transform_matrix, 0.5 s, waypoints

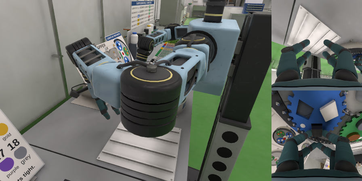R 375 -29 93, 13 32 -94, -93 37 0, 20, tips 19 -17 130, 19 19 131, -19 5 127, -19 -6 127. L 302 309 156, -25 -23 -94, 68 -74 0, 34, tips 19 25 131, 19 -25 131, -19 -25 131, -19 25 131. Base. Camera 14 736 503, 37 -80 -47, -90 -43 3
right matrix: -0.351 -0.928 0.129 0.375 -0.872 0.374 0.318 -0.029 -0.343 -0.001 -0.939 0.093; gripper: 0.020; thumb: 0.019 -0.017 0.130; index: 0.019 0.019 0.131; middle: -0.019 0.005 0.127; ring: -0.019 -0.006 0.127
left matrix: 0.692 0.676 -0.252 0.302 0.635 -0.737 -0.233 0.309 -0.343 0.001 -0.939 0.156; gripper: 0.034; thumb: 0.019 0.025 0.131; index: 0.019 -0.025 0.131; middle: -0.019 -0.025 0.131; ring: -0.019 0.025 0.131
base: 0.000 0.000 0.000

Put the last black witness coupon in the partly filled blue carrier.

right matrix: -0.344 -0.931 0.124 0.376 -0.876 0.365 0.316 -0.029 -0.340 0.000 -0.941 0.094; gripper: 0.025; thumb: 0.019 -0.021 0.131; index: 0.019 0.022 0.131; middle: -0.019 0.009 0.128; ring: -0.019 -0.009 0.127
left matrix: 0.693 0.676 -0.253 0.303 0.634 -0.737 -0.234 0.309 -0.345 0.001 -0.939 0.156; thumb: 0.019 0.026 0.131; middle: -0.019 -0.024 0.130; ring: -0.019 0.024 0.131
